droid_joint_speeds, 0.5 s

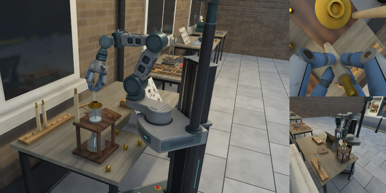R joints 59 -13 -31 134 -34 64 33, 368 -220 352, 29 6 -96, 66 -73 16, 17, tips 0 -18 156, 19 0 157, 0 18 157, -18 0 157. Torso joints 594. Base. Camera 622 1020 835, -39 -84 -39, -92 40 6

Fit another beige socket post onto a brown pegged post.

[-0.02, 0.01, 0.00, 0.07, 0.08, -0.06, -0.08, 0.99, 0.000, 0.000, 0.000, 0.000, 0.000, 0.000, 0.000, 0.000, 0.000, 0.000, 0.000, 0.000, 0.000, 0.000, 0.000, 0.000]
